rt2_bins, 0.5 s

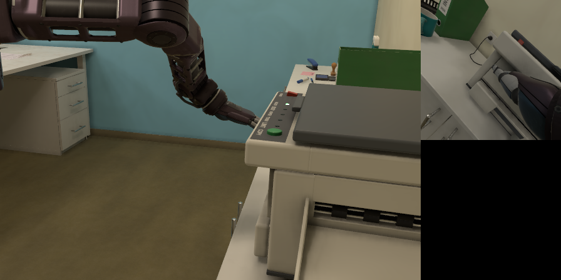R 610 -207 135, 19 -7 -98, 82 -54 20, 22, tips 47 87 63, 22 118 84, 4 125 91, -15 122 82, -33 102 73. Camera 4 -1014 483, 50 80 -32, 85 -53 2

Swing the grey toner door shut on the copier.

0 90 163 134 137 143 128 187 128 128 128 128 128 128 128 127 129 128 128 128 128 128 128
